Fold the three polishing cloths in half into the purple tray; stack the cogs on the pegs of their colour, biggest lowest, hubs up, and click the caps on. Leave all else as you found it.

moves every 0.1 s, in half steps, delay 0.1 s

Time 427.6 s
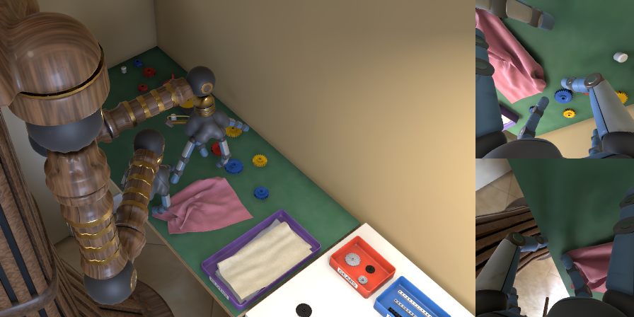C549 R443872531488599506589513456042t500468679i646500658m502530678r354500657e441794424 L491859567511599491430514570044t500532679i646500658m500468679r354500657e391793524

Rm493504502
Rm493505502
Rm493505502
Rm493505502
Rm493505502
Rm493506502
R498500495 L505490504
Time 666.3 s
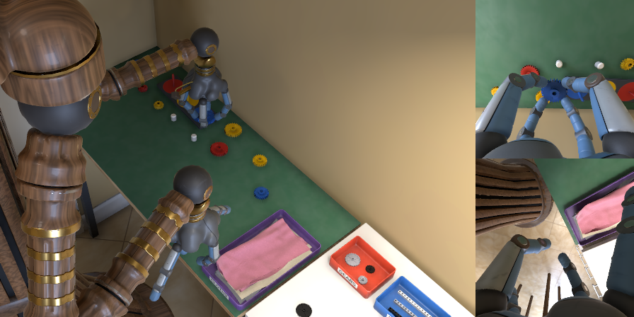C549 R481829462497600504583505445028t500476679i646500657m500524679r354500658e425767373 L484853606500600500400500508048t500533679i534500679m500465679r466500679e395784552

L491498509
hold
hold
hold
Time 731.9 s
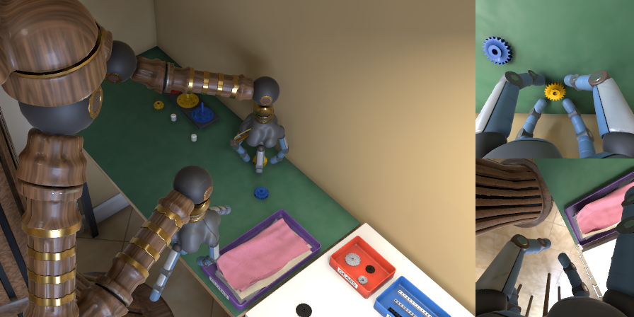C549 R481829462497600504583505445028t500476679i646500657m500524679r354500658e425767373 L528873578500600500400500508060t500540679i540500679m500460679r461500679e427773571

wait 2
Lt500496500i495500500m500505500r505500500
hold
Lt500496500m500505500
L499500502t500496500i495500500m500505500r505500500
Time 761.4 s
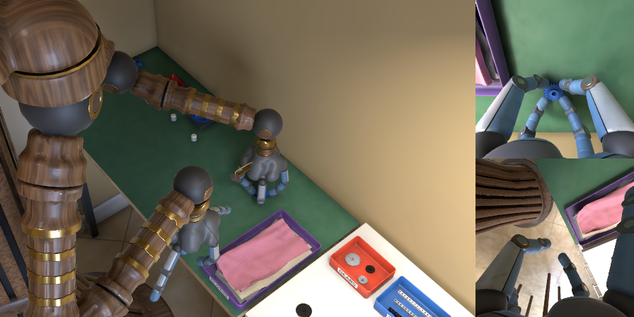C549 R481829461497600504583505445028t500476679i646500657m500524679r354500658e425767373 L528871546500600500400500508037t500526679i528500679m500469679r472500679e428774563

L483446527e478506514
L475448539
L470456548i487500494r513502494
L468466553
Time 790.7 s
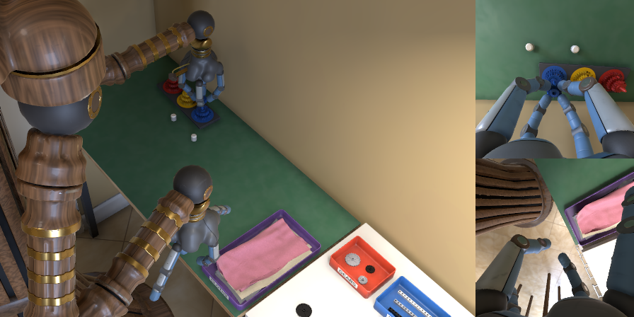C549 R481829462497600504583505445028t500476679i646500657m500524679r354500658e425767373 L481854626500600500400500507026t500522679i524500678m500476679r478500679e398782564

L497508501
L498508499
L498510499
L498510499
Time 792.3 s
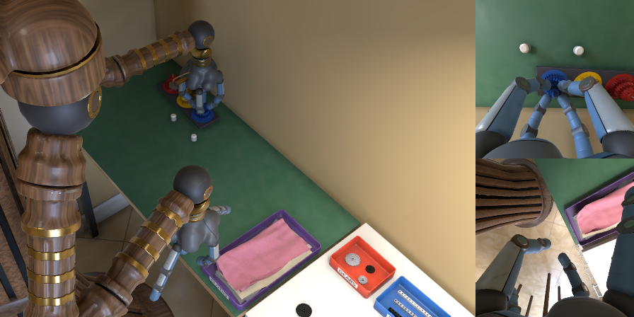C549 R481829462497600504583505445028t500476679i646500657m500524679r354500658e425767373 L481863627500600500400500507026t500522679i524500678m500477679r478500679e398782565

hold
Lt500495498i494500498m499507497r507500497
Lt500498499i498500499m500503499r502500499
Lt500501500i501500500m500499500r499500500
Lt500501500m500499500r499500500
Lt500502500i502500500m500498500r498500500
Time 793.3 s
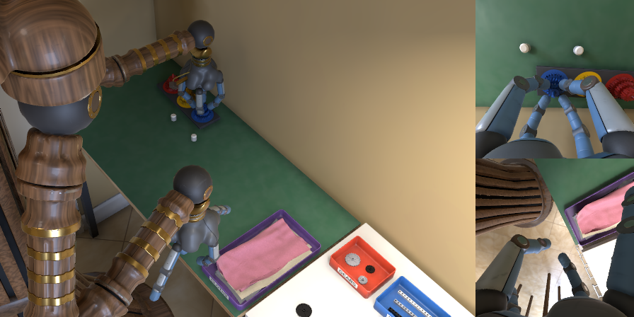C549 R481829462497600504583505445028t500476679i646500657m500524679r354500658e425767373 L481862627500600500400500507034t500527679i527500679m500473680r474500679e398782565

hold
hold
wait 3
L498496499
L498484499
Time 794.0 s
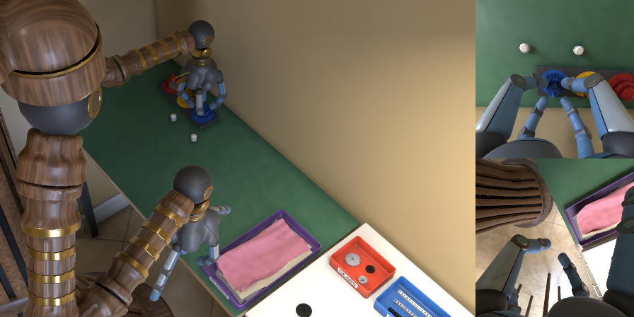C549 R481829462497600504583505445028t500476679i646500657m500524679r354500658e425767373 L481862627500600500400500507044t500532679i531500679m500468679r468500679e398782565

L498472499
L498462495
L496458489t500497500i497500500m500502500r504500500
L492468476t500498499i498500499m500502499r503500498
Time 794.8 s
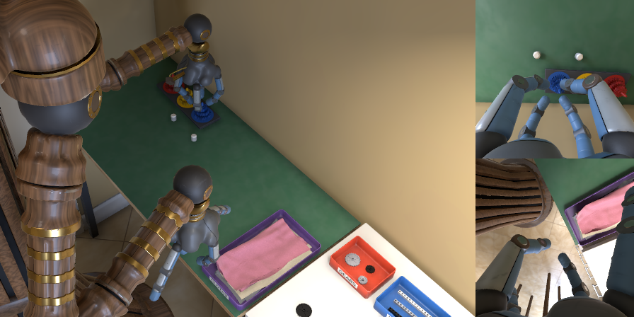C549 R481829462497600504583505445028t500476679i646500657m500524679r354500658e425767373 L480852620500600500400500507036t500528678i527500678m500472678r474500677e396783557

L487512447t500499499i498500499m500502499r502500499
L488522452t500496499i494500498m500506498r506500498
L488530456t500501500i501500500m500499500r499500500
L490536464t500499499i498500499m500502499r502500499
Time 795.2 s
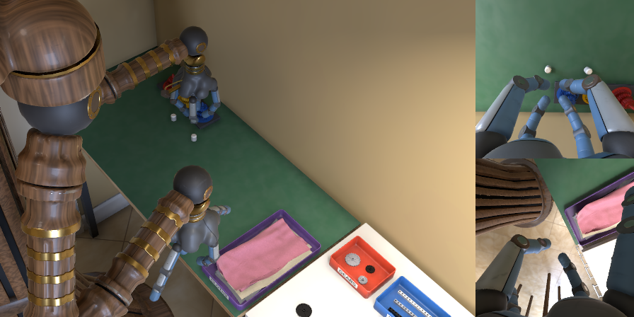C549 R481829462497600504583505445028t500476679i646500657m500524679r354500658e425767373 L477855607500600500400500508032t500526678i525500677m500474677r475500677e393784546

L491540472t500503501i504500502m500497502r495500502
L493542483
L496540494
L496532498
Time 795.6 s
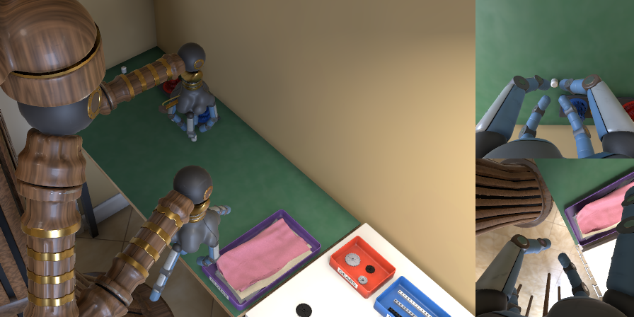C549 R481829462497600504583505445028t500476679i646500657m500524679r354500658e425767373 L475864601500600500400500508034t500527678i527500678m500473678r474500678e391784541

L498520499
L500514500
L498512499
L497510501
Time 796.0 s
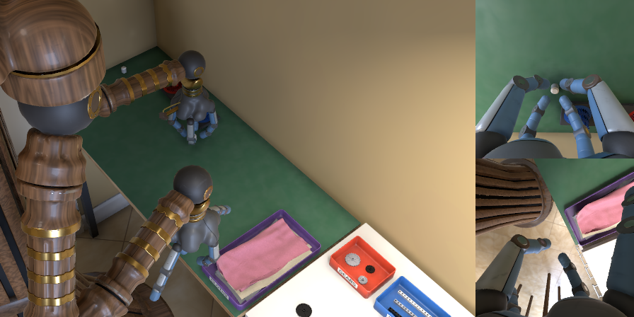C549 R481829462497600504583505445028t500476679i646500657m500524679r354500658e425767373 L476870601500600500400500508035t500528678i527500679m500473679r472500679e391784541

L497508501
hold
L498504499
hold
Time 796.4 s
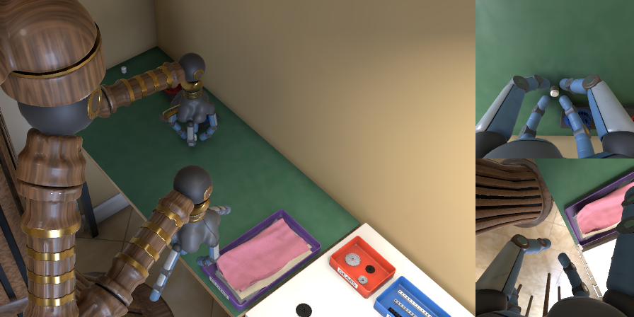C549 R481829462497600504583505445028t500476679i646500657m500524679r354500658e425767373 L475872601500600500400500508035t500528678i527500679m500473679r472500679e391784542

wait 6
L497500501
hold
hold
hold
Lt500496500i495500500m500504500r504500500
hold
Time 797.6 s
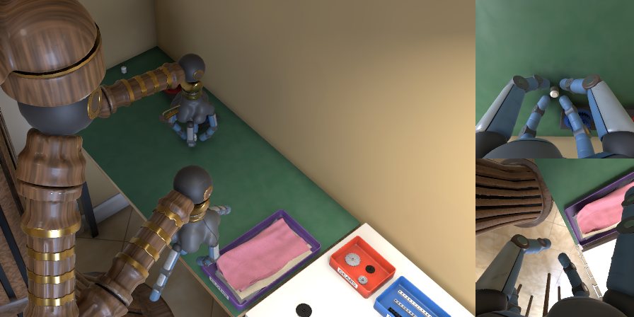C549 R481829462497600504583505445028t500476679i646500657m500524679r354500658e425767373 L475872601500600500400500508035t500528678i527500679m500473679r472500679e391784542

Li495500500m500505500r505500500
Lt500496501i495500500m500505500r505500500
Li495500500m500505500r505500500
Lt500496500i495500500m500505500r505500500
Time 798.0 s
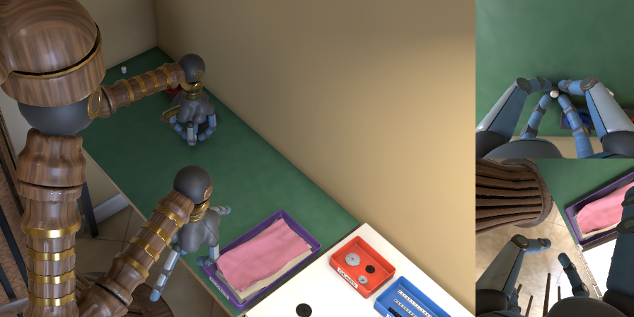C549 R481829462497600504583505445028t500476679i646500657m500524679r354500658e425767373 L475872601500600500400500508026t500523679i522500679m500477679r477500679e391784542

Lt500494500i494500500m500505500r505500500
Li494500500m500505500r505500500
Lt500495500i494500500m500505500r505500500
Lt500496498i493500496m500506497r506500497
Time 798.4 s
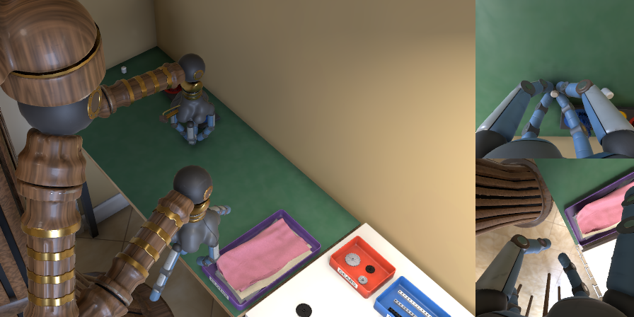C549 R481829462497600504583505445028t500476679i646500657m500524679r354500658e425767373 L475872601500600500400500508016t500518679i517500680m500482679r482500679e391784542

Lt500489493i482500489m500517490r517500490
Lt500482488i473500481m500526482r527500482
Lt500480487i471500479m500528480r529499480
Lt500481488i472500480
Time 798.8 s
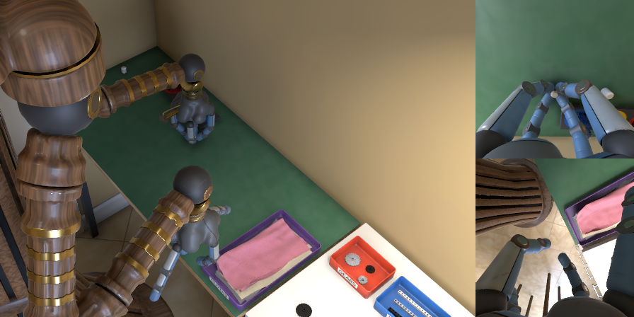C549 R481829462497600504583505445028t500476679i646500657m500524679r354500658e425767373 L475872601500600500400500508011t500516678i515500679m500484679r484500679e391784542

Li473500481m500527482
hold
hold
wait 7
L497486501
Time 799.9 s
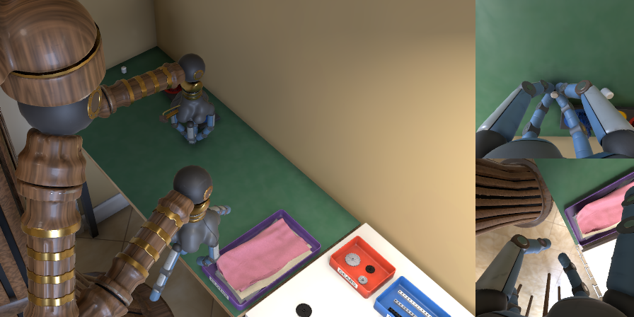C549 R481829462497600504583505445028t500476679i646500657m500524679r354500658e425767373 L475872601500600500400500508010t500515678i514500678m500485678r484500678e391784542

L497470501
L499456502
L500448504
L502448510
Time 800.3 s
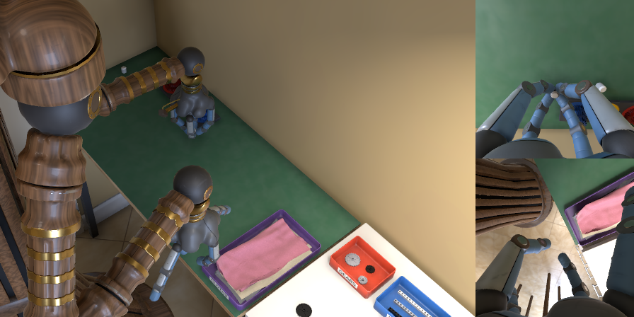C549 R481829462497600504583505445028t500476679i646500657m500524679r354500658e425767373 L475865601500600500400500508010t500515678i514500678m500485678r484500678e391784541

L502450519
L505454527
L506460534
L507472541
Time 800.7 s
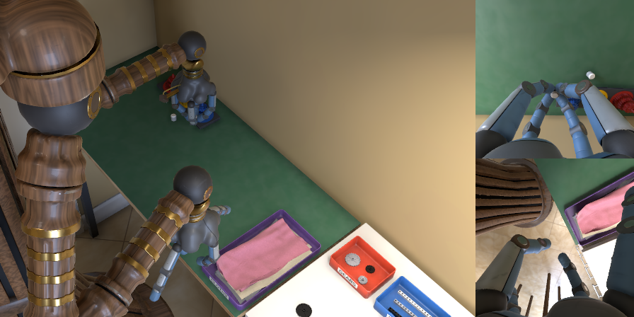C549 R481829462497600504583505445028t500476679i646500657m500524679r354500658e425767373 L476855605500600500400500508010t500515678i514500678m500485678r484500678e392784543

L511484547
L511494552
L510498554
L509498551
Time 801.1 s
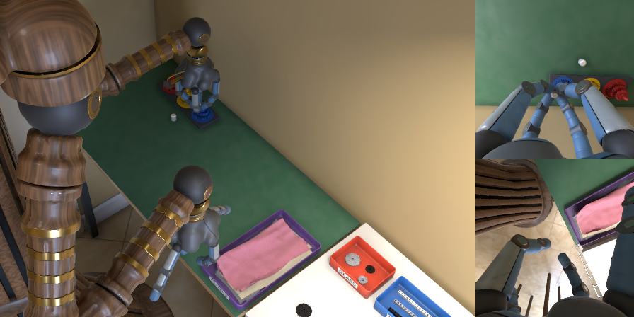C549 R481829462497600504583505445028t500476679i646500657m500524679r354500658e425767373 L479852617500600500400500508010t500515678i514500678m500485678r484500678e395784553

L510498545
L507500532e504494538
L503500521
L499504511
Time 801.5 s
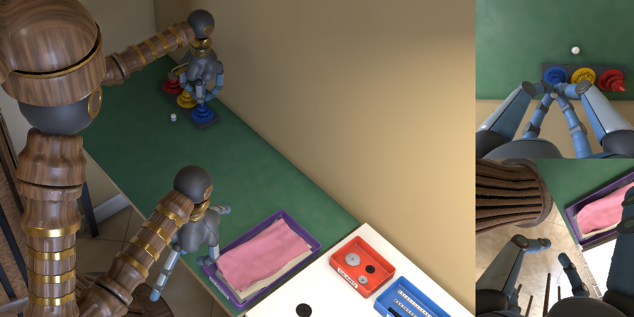C549 R481829462497600504583505445028t500476679i646500657m500524679r354500658e425767373 L481852625500600500400500508010t500515678i514500678m500485678r484500678e397782563

L500510500
L498508499
hold
hold
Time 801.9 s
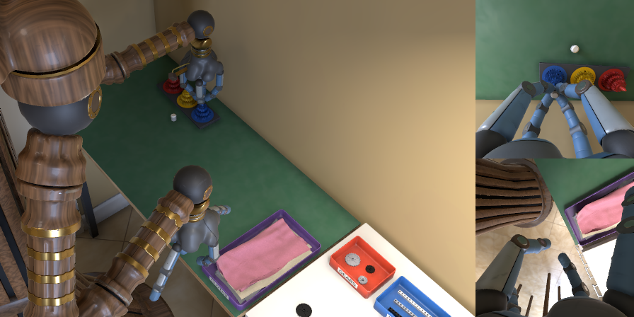C549 R481829462497600504583505445028t500476679i646500657m500524679r354500658e425767373 L481853626500600500400500508010t500515678i514500678m500485678r484500678e398782564

hold
L499500497
L497500496
L497500496
L498502499i473501482m501526482
L498504499
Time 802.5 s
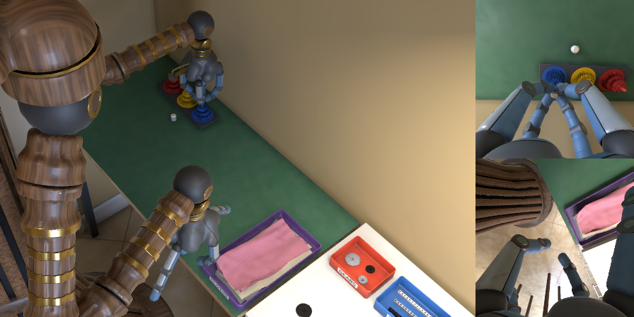C549 R481829462497600504583505445028t500476679i646500657m500524679r354500658e425767373 L481854626500600500400500508010t500515678i514500678m500485678r484500678e397782564

L498502499
L498502499
L498504499
L498504499
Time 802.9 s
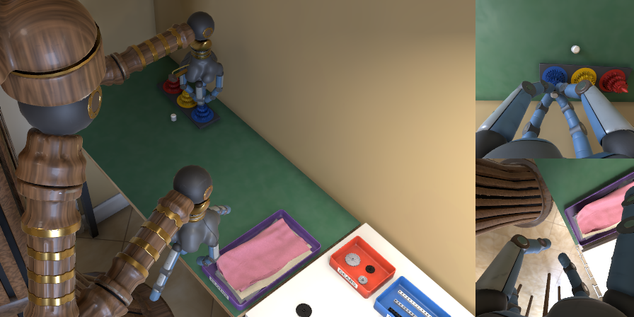C549 R481829462497600504583505445028t500476679i646500657m500524679r354500658e425767373 L481855626500600500400500508010t500515678i514500678m500485678r484500678e397782564

L498504499
L498504499
L498504499
L498504499
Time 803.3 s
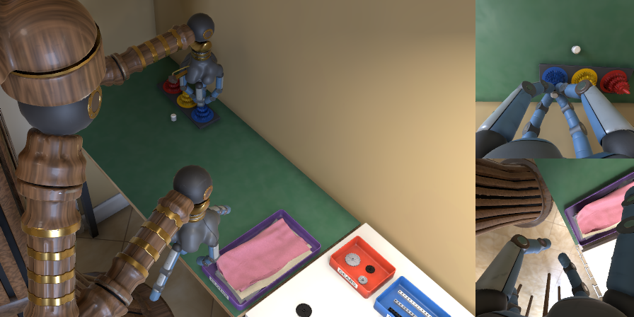C549 R481829462497600504583505445028t500476679i646500657m500524679r354500658e425767373 L481856626500600500400500508010t500515678i514500678m500485678r484500678e398782564

L498504499
hold
L498502499
L498504499
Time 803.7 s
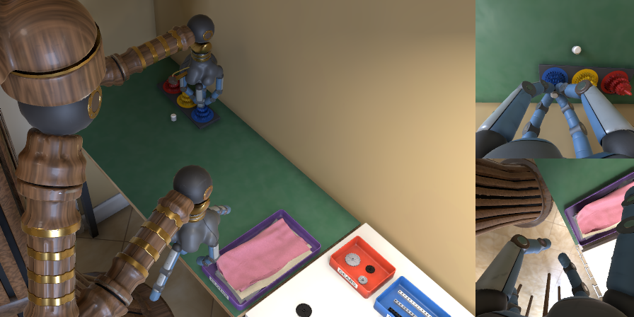C549 R481829462497600504583505445028t500476679i646500657m500524679r354500658e425767373 L481857626500600500400500508010t500515678i514500678m500485678r484500678e398782564

L498504499
L498504499
L498504499
L498504499
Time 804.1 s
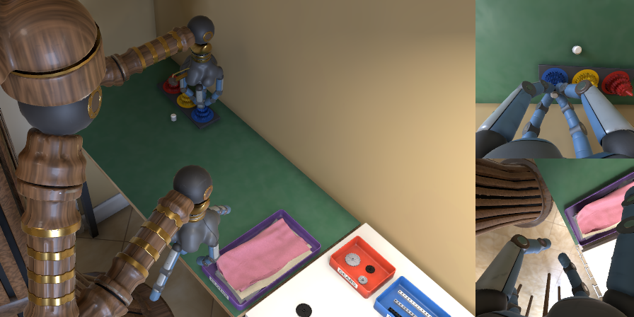C549 R481829462497600504583505445028t500476679i646500657m500524679r354500658e425767373 L481858626500600500400500508010t500515678i514500678m500485678r484500678e398782564

L498504499
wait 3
L498504499
L498506499
L498508499
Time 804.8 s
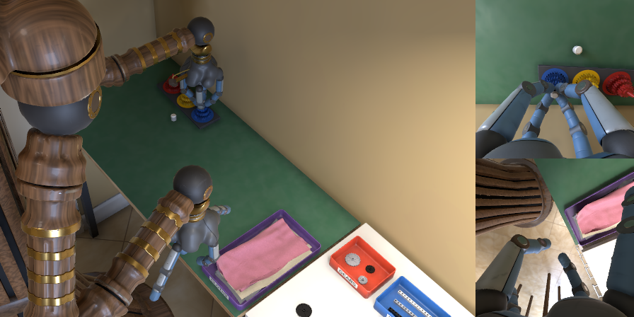C549 R481829462497600504583505445028t500476679i646500657m500524679r354500658e425767373 L481859626500600500400500508010t500515678i514500678m500485678r485500678e398782564

hold
L498510499i473500482m499526483r528500481
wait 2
L496510498
hold
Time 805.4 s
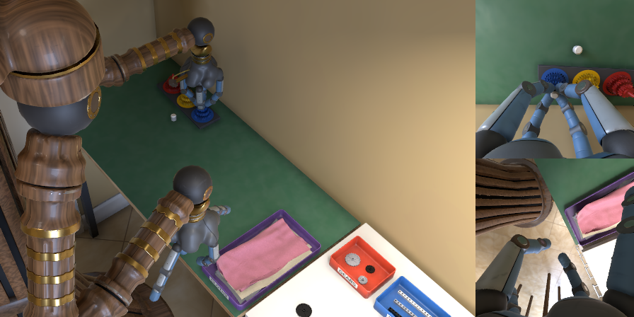C549 R481829462497600504583505445028t500476679i646500657m500524679r354500658e425767373 L481859626500600500400500508010t500515678i514500678m500485678r485500678e398782564

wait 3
L496512498
hold
hold
L498510499
hold
hold
L496508498
L496506498
L496504498
L496502498
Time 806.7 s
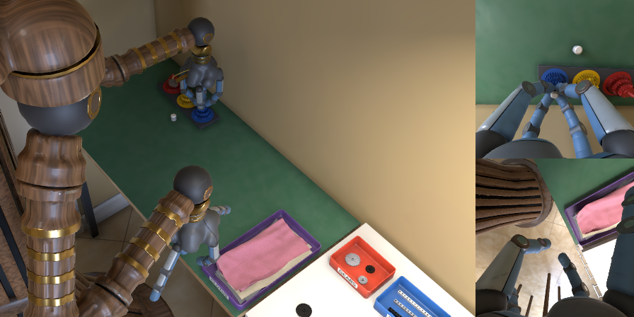C549 R481829462497600504583505445028t500476679i646500657m500524679r354500658e425767373 L481859626500600500400500508010t500515678i514500678m500485678r485500678e398782564

L496500498
hold
L498500499
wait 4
L498498499
L496496498
L496494498
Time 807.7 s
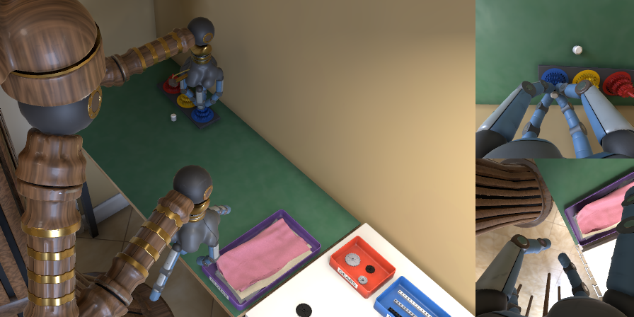C549 R481829462497600504583505445028t500476679i646500657m500524679r354500658e425767373 L481859626500600500400500508010t500515678i514500678m500485678r485500678e398782564

hold
hold
Li473499482r528501481
L498494499
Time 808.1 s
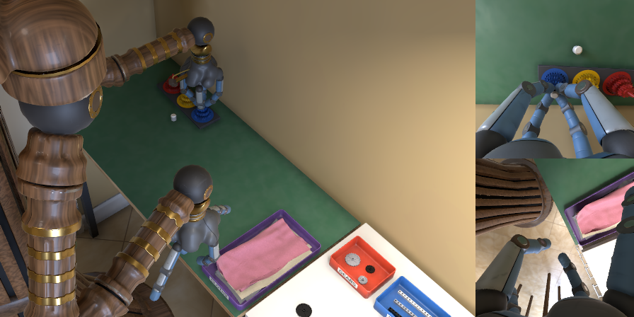C549 R481829462497600504583505445028t500476679i646500657m500524679r354500658e425767373 L481859626500600500400500508010t500515678i514500678m500485678r484500678e398782564

hold
hold
L498496499t500491495i486500492m500514492r515501491
L498498499t500501500i499500500m500501500r501500500
Li501500500m500499500r499500500
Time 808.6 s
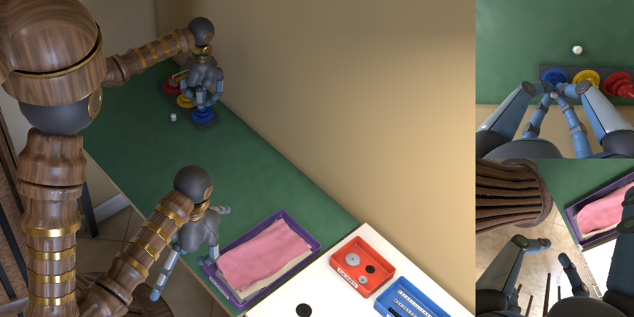C549 R481829462497600504583505445028t500476679i646500657m500524679r354500658e425767373 L481859626500600500400500508011t500515678i515500679m500484678r484500678e398782564

Lt500501500i501500500m500499500r499500500
Lt500501499i501500499m500499499r499500499
L498496499t500502499i502500499m500498499r498500499
L498486499t500509500i511500500m500491500r491500500
L496476498t500503500i505500500m500496500r496500500
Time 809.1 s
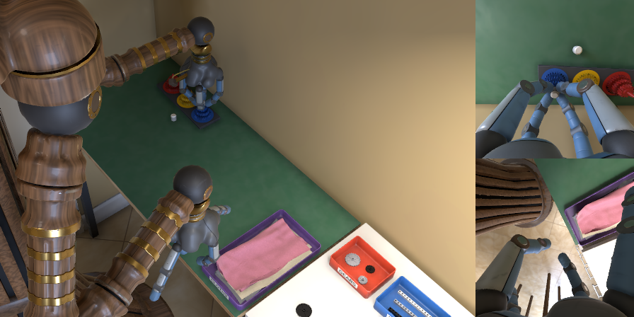C549 R481829462497600504583505445028t500476679i646500657m500524679r354500658e425767373 L481859626500600500400500508017t500518678i517500679m500482678r481500678e398782564

L492466498t500507501i508500501m500493501r493500501
L486464498
L471474495i504500500
L459488494m500498500
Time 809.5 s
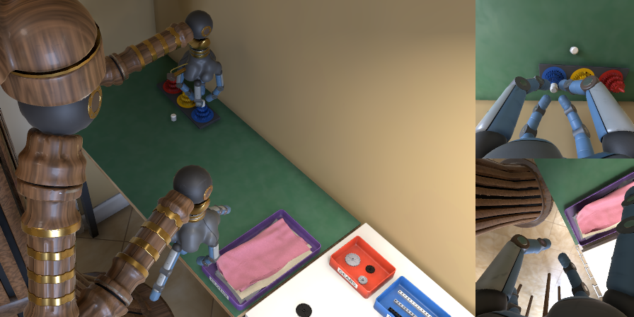C549 R481829462497600504583505445028t500476679i646500657m500524679r354500658e425767373 L480852626500600500400500508032t500526679i526500679m500474679r474500679e397782562

L452498495
L449504495
L450510494
L452516493
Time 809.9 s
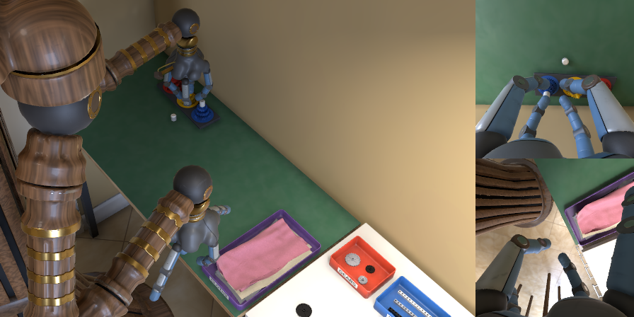C549 R481829462497600504583505445028t500476679i646500657m500524679r354500658e425767373 L471851625501600500400501508035t500527679i528500679m500473679r472500679e394784553

L459524494
L465534494
L470540497
L477542498
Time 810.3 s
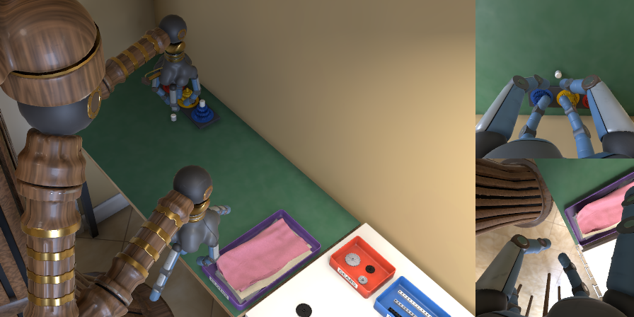C549 R481829462497600504583505445028t500476679i646500657m500524679r354500658e425767373 L461857623501600500400501508035t500527679i528500679m500472679r472500679e391784546

L486542498
L494540499
L498530499
L498520499
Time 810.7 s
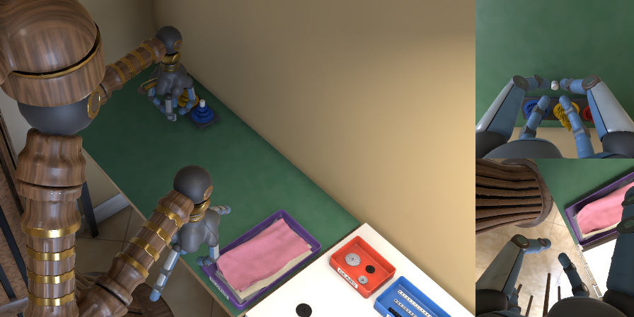C549 R481829462497600504583505445028t500476679i646500657m500524679r354500658e425767373 L458866623500600500400500508035t500527679i528500679m500472679r472500679e391785544

L498514499
L498512499
L498510499
L498508499
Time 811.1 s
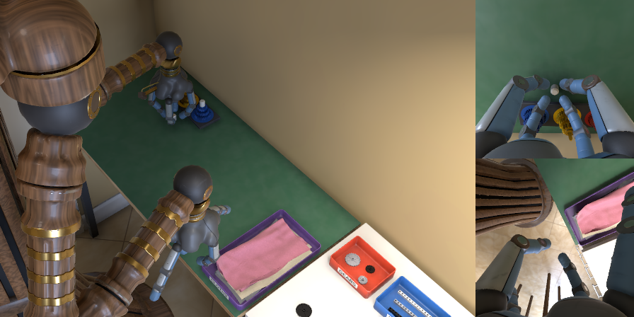C549 R481829462497600504583505445028t500476679i646500657m500524679r354500658e425767373 L458871623500600500400500508035t500527679i528500679m500472679r472500679e391784545

L498506499
hold
L498500499
L498500499
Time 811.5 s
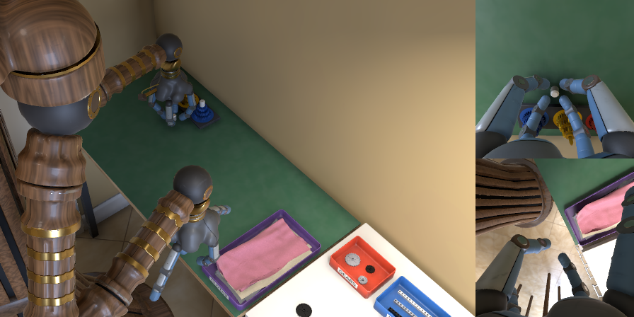C549 R481829462497600504583505445028t500476679i646500657m500524679r354500658e425767373 L458872623500600500400500508035t500527679i528500679m500472679r472500679e391784545

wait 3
Lt500495500i495500500m500505500r506500500
hold
L498500499t500495500i495500500m500505500r506500500
Lt500495500i495500500m500505500r506500500
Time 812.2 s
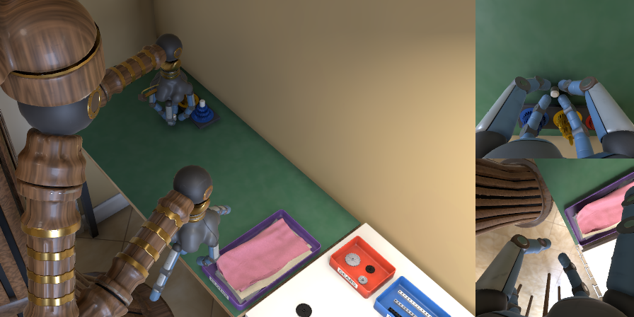C549 R481829462497600504583505445028t500476679i646500657m500524679r354500658e425767373 L458872623500600500400500508027t500523679i524500679m500476679r477500679e391784545

Lt500495500i495500500m500505500r506500500
Lt500495500i495500500m500505500r506500499
Lt500495500i495500500m500506500r507500499
Lt500495500i494500500m500506500r506500500
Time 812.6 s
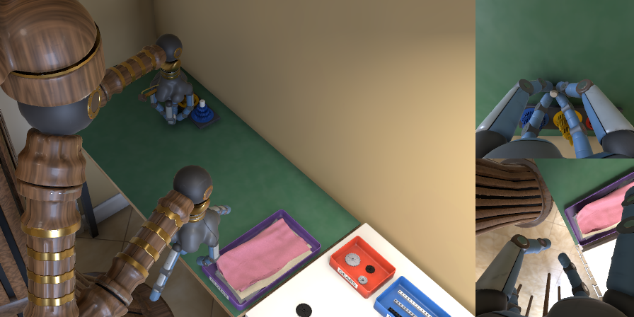C549 R481829462497600504583505445028t500476679i646500657m500524679r354500658e425767373 L458872623500600500400500508016t500517679i519500679m500481679r483500679e391784545

Lt500496498i494500497m500506497r506500497
Lt500489493i484500490m500516489r517500489
Lt500482488i474500482m500526482r527500481
Lt500481487i472500481m500528481r528500480
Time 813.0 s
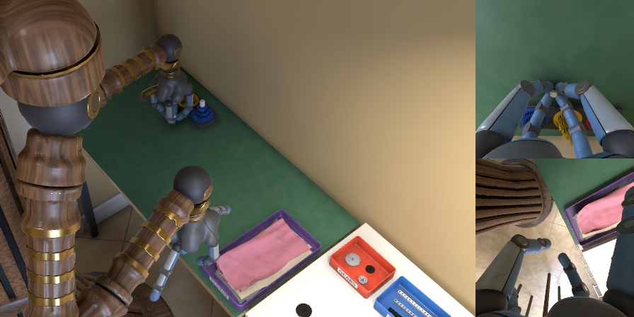C549 R481829462497600504583505445028t500476679i646500657m500524679r354500658e425767373 L458872623500600500400500508013t500516679i517500679m500483679r485500679e391784545

Lt500482488
Lm499527482
hold
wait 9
L500484500
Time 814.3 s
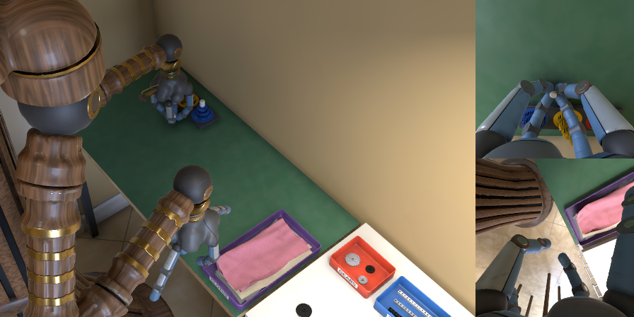C549 R481829462497600504583505445028t500476679i646500657m500524679r354500658e425767373 L458872623500600500400500508010t500514678i516500678m501484678r486500678e391784545

L499468502
L499454502
L501444503
L506442512
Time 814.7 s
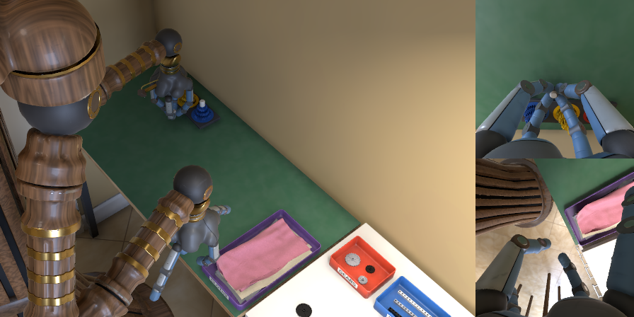C549 R481829462497600504583505445028t500476679i646500657m500524679r354500658e425767373 L458866623500600500400500508010t500514678i516500678m501484678r486500678e391785544

L509444522
L512452530
L516464536
L520480545
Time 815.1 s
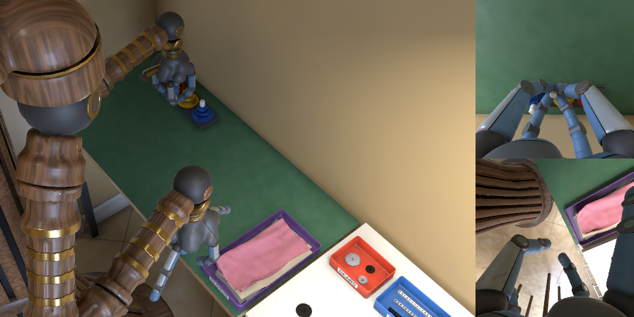C549 R481829462497600504583505445028t500476679i646500657m500524679r354500658e425767373 L460854627500600500400500508010t500514678i516500678m501484678r486500678e392784549

L524492551
L525498550
L521498543
L516498532e504490546
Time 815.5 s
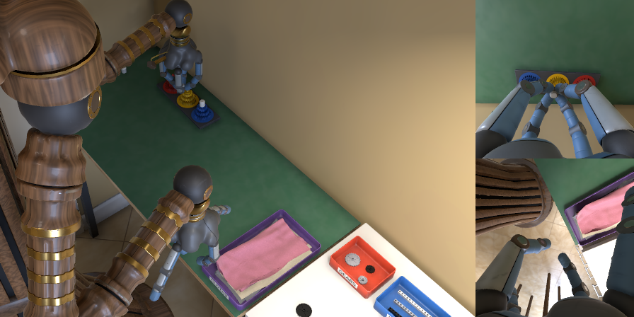C549 R481829462497600504583505445028t500476679i646500657m500524679r354500658e425767373 L466852638500600500400500508010t500514678i516500678m501484678r486500678e395783562

L509498522e501492534
L501506512
L500510500
L499506497
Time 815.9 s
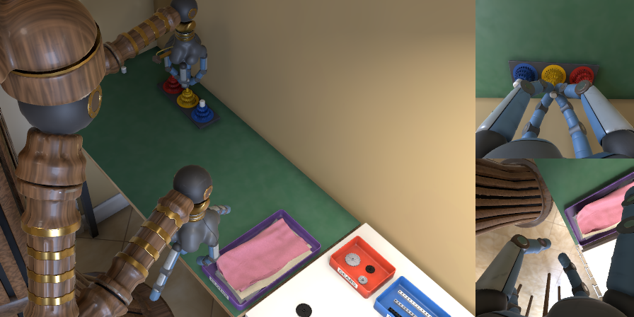C549 R481829462497600504583505445028t500476679i646500657m500524679r354500658e425767373 L468852644500600500400500508010t500514678i516500678m501484678r486500678e396781569

hold
hold
hold
Lt500483489i473499481m498527482r527502481
L498500499
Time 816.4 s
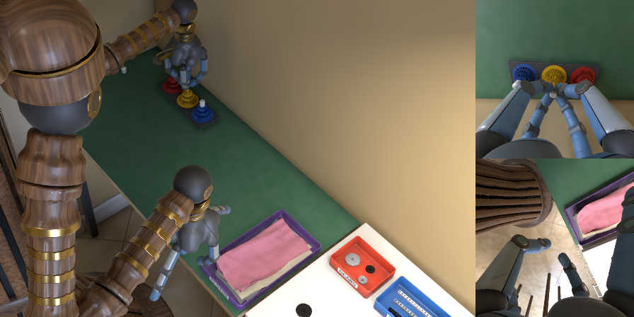C549 R481829462497600504583505445028t500476679i646500657m500524679r354500658e425767373 L468853644500600500400500508010t500514678i516500678m501484678r486500678e396781569

hold
L499500497i474500483
L499502497
L498504499
